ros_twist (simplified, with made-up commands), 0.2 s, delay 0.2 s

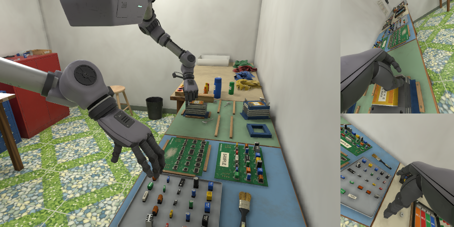R 219 -351 1000, 0 0 -100, 100 0 0, 96, tips 15 -12 123, 26 105 124, 5 106 125, -16 106 122, -40 102 103. L 187 419 857, 0 -7 -100, -37 93 -7, 9, tips 15 -29 124, 22 -63 125, 5 -43 74, -11 -40 66, -27 -37 59. Base. Camera 419 -754 1316, -25 88 -40, 96 27 -2

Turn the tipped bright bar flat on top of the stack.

right_twist: {linear: {x: 0.000, y: 0.000, z: 0.000}, angular: {x: 0.00, y: 0.00, z: 0.00}}
right_gripper: {position: 0.096}
right_thumb: {thumb_x: 0.000, thumb_y: 0.000, thumb_z: 0.000}
right_index: {index_x: 0.000, index_y: 0.000, index_z: 0.000}
right_middle: {middle_x: 0.000, middle_y: 0.000, middle_z: 0.000}
right_ring: {ring_x: 0.000, ring_y: 0.000, ring_z: 0.000}
right_little: {little_x: 0.000, little_y: 0.000, little_z: 0.000}
left_twist: {linear: {x: 0.000, y: 0.000, z: 0.000}, angular: {x: 0.00, y: 0.00, z: 0.00}}
left_gripper: {position: 0.003}
left_thumb: {thumb_x: 0.005, thumb_y: -0.031, thumb_z: 0.000}
left_index: {index_x: 0.001, index_y: 0.021, index_z: 0.000}
left_middle: {middle_x: 0.000, middle_y: 0.000, middle_z: 0.000}
left_ring: {ring_x: 0.000, ring_y: 0.000, ring_z: 0.000}
left_little: {little_x: 0.000, little_y: 0.000, little_z: 0.000}
cmd_vel: {linear: {x: 0.000, y: 0.000}, angular: {z: 0.00}}
